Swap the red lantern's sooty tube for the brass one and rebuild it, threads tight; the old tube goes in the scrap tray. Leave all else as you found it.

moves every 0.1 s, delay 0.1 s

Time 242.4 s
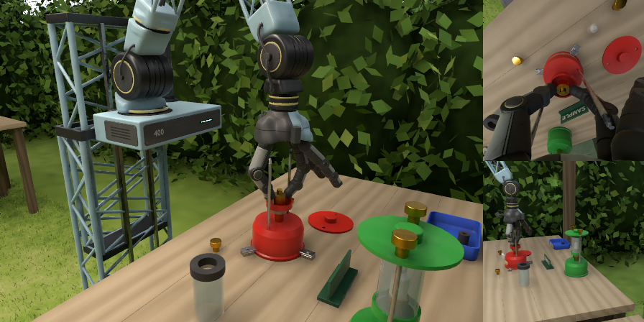C518 R520572420500600500594500535022t500475675i530624658m500520678r470623658e475409469

R500500500500532500500i500492506m500460478r500492506
R500500500500546500500t500527488i500492506m500459477r500492506
R500500500500550500500i500492505r500492506
R501500500500550501500i500492505r500492505
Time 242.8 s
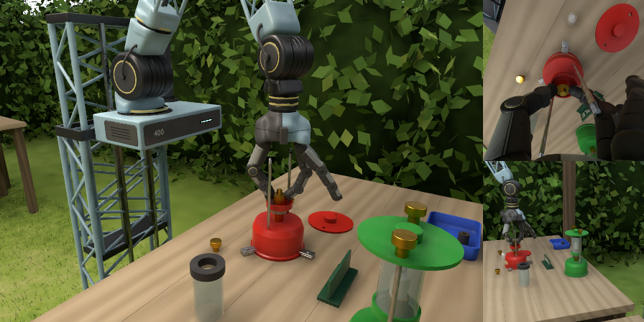C518 R520572420500600500600500494020t500477675i530615665m500519677r470615664e478409472

R501500500500550501500i500492505r500492505
R500500500500550500500i500492505r500492505
R500500500499550500500i500492505r500492505e516504517
R500500500500550501500t500514495i500498501m500478491r500498501
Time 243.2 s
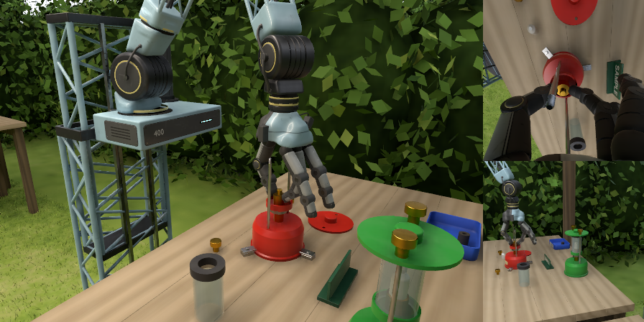C518 R520572419500600500560500420019t500477675i530603672m500519677r470604671e484410478

R500499500500550501500t500499500i500505497m500499500r500505497
R500500500499539500500m500499500
R500500500499519500500m500500499
R500500500500495500500t500500499m500500499r500501499
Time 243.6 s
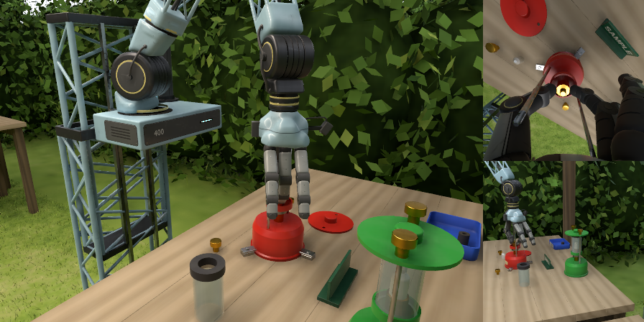C518 R520572419500600500501500400024t500475675i530606671m500522678r470607670e490412485

R500500500500474500500t500499500
R500500500500462500500t500497500m500501500
R500500500500458500500e489497488
R500500500501459500500m500501500
